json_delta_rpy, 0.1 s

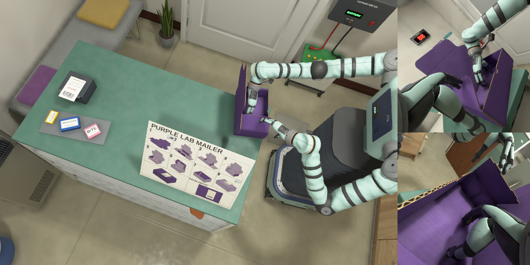R 589 -31 894, 10 2 -100, -9 100 1, 60, tips 12 2 104, 17 75 105, 3 75 105. L 495 103 991, 33 -18 -93, -80 47 -38, 81, tips 12 11 103, 17 -93 102, 3 -89 105. Base. Camera 771 665 2101, 2 -38 -92, -97 -23 8

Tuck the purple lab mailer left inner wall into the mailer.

{"right": {"grip": 0.72}, "left": {"position": {"x": 0.3, "y": -0.5, "z": -0.5}, "index": {"index_x": 0.1, "index_y": 1.0, "index_z": 0.3}}}
